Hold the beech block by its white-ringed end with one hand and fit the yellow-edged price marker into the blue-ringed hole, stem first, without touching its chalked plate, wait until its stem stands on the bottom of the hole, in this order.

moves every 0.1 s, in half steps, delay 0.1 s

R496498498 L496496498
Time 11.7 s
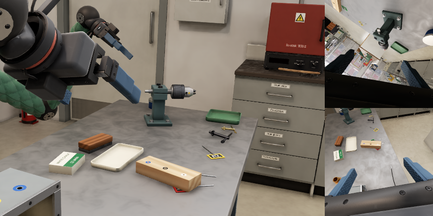C515 R477537384542558570590483459110e354580327 L465548595572553456526538589110e366622660

L503498493500496504500
L513500482499490513500
L523502469497482521500
L532506455496476529500
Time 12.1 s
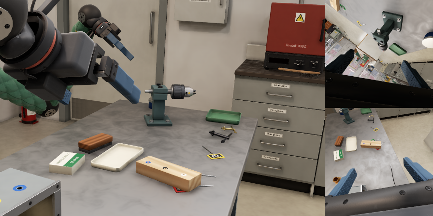C515 R477537384542558570590483459110e353580327 L467548593571557459519540589110e368618661

L539506445496472531500
L544506439497472530500
L543508441497474525500
L529506456497480516500
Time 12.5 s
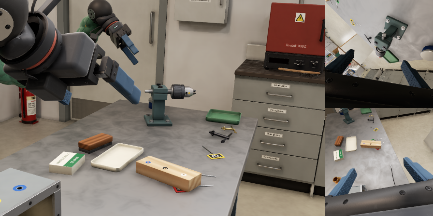C515 R477537384542558570590483459110e353580327 L477551581564572471492544590110e376593670

L517502473498486510500
L513500477499492506500
L513500482499492506500
L513502482498490508500
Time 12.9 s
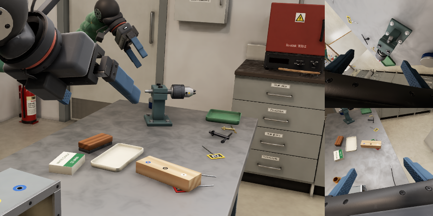C515 R477537384542558570590483460110e353580327 L481552575560576476480543588110e379571675

R498498499 L511502481498490508500
L513500477499492506500
L517502473500488509500
L526506463500482513500
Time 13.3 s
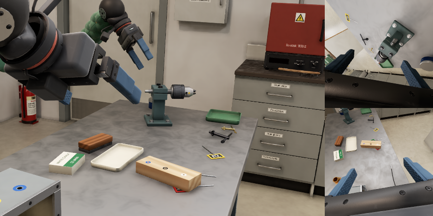C515 R477537384542558570590483460110e354580327 L485553571557580481470542585110e387570671

L533506453500480513500
L535506448500478515500
L543510441502470519500
L551514429503464521500
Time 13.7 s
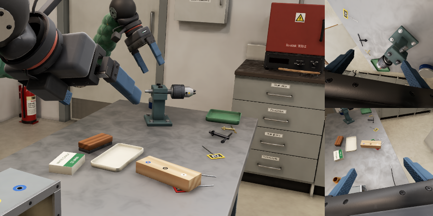C515 R477537384542558570590483460110e354580327 L493555561550586489452538579110e406580655

L552514425504462520500
L547514431505464518500e581474410
L545514435506466516500e563436439
L544512439507466514500e553420452
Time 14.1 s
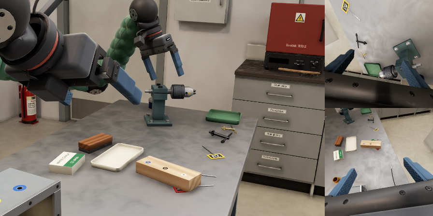C515 R477538384542558570590483460110e354580327 L504559546537593504427526564110e427581633

L545514435507464514460e557414438
R498498499 L550518430507462514500e558412428
L556522427509460513500e556412416
Re510500507 L556524427512458512500e554418402
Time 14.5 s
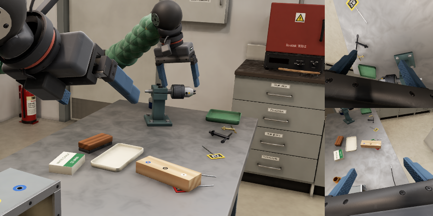C515 R476537384542558570590483459110e353580326 L514563533525595516412515546097e438562622

Re508502506 L554526426512458512500e553422390
L554530426513456510500e548426377
L557532425516456509500e543434364
L555538429516458508500e539450353
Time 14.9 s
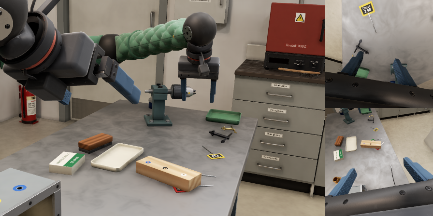C515 R477537384542558570590483460110e354580326 L526569517508595531401503517070e449544601

L552542431519460507500e534460340
R497500503 L543552445522460506500e523472341
L533552458521460503500e516476346
L519548478519466502500e508492374
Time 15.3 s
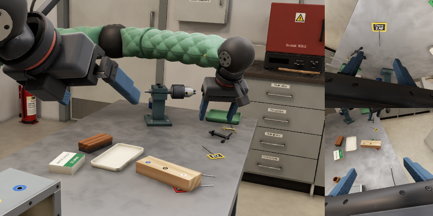C515 R477537383542558570590483459110e353579326 L538580502488588547402497481070e455533571

L510544493515474500500e506504397
L502538505513480500500e502516424
R497496505 L496528509509486500500e503516442
L495514506504492500500
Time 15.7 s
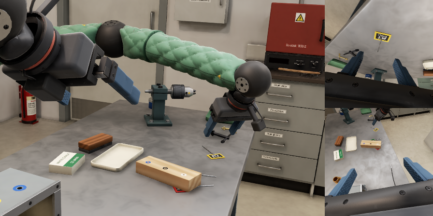C515 R476537383542558570590483459110e353579326 L541588500479582553407499464070e456530555

hold
hold
R499496502
L498500504
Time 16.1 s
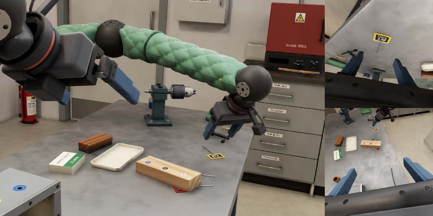C515 R476537383542558570590483459110e353579326 L540590500477581554408500461070e456529553

hold
L495502506500500500460
L490510517500502500460e500502485
L487522529500502500460e499492493
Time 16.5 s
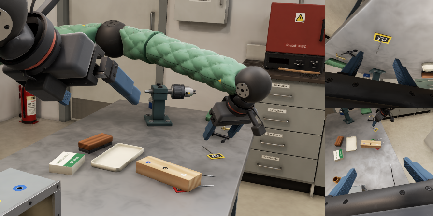C515 R477537383542558570590483459110e353579326 L540591501477581554408500461062e456530554

L487530534498502499462e501496498
L486536531e502510501
L489536524e505524494
L492536516e508532484
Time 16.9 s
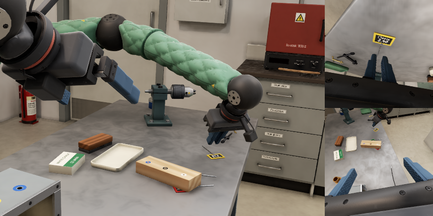C515 R476537383542558570590483459110e353579326 L537598507478581554407500462013e455525559

L496532509
L497522505500502500500
L497514503
L497508503
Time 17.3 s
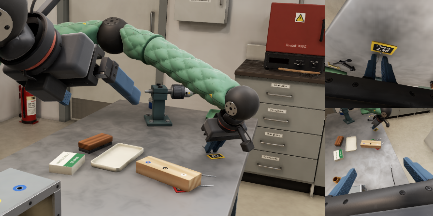C515 R477537383542558570590483459110e353579326 L537604509478581555407500463013e455527561

hold
hold
hold
L498506504500500500497
hold
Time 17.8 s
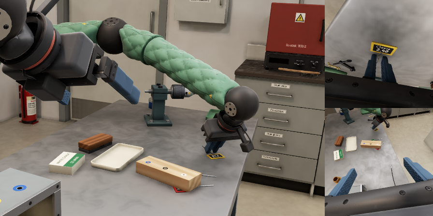C515 R476537383542558570590483459110e353579326 L537604509478581555407500463013e455528560

hold
L498506504
L498506504500500500497
hold
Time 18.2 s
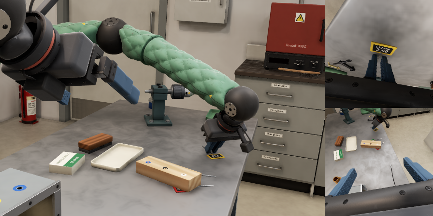C515 R476537383542558570590483459110e353579326 L537604508478581555407500463010e455528560

hold
L498506504498500499500
hold
hold
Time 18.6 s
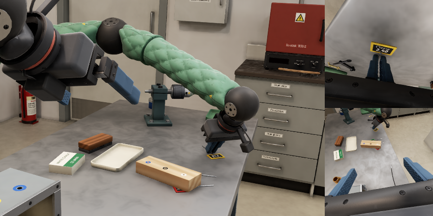C515 R476537383542558570590483459110e353579326 L537604508478581555407500463006e455528560

hold
hold
hold
hold
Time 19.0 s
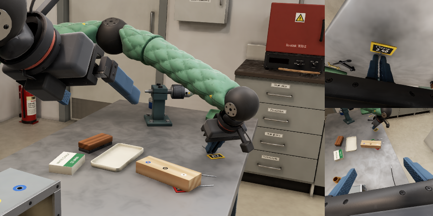C515 R476537383542558570590483459110e353579326 L537604508478581555407500463006e455528560

hold
hold
hold
hold
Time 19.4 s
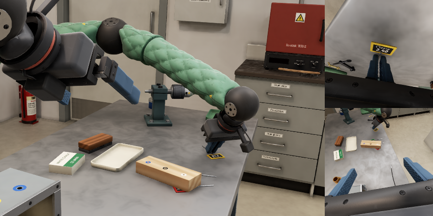C515 R476537383542558570590483459110e353579326 L537604508478581555407500463006e455528560

hold
hold
hold
hold
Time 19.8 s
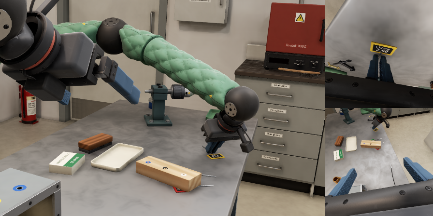C515 R476537383542558570590483459110e353579326 L537604508478581555407500463006e455528560

hold
hold
hold
hold
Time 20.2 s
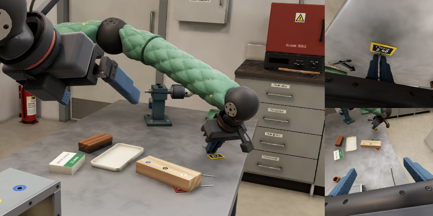C515 R476537383542558570590483459110e353579326 L537604508478581555407500463006e455528560

hold
hold
hold
hold
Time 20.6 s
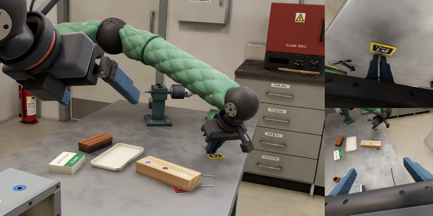C515 R476537383542558570590483459110e353579326 L537604508478581555407500463006e455528560

hold
hold
hold
hold
